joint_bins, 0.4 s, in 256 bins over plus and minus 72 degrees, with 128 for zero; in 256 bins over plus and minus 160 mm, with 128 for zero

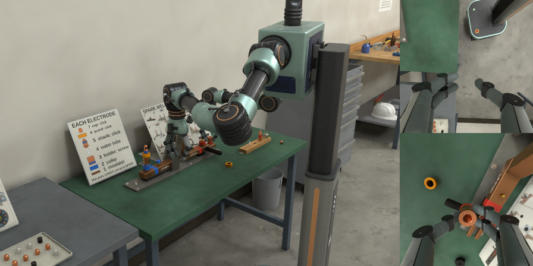R joints 17 4 76 4 -93 -13, 510 -271 122, 0 0 -100, 98 21 0, 19, tips 0 -18 144, 12 20 146, -12 16 146. L joints -12 65 129 64 -96 21, 345 364 314, -1 -2 -100, -97 25 1, 29, tips 0 24 145, 12 -22 146, -12 -22 146. Torso joints 881. Base. Camera -341 1586 940, 41 -84 -36, -90 -44 -1

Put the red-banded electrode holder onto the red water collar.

149 132 101 131 134 119 8 128 128 128 128 128 128 128 128 128 128 128 128 128 128 128 59 128 128 128 128 128 128 128 128 128 128 128 128 128
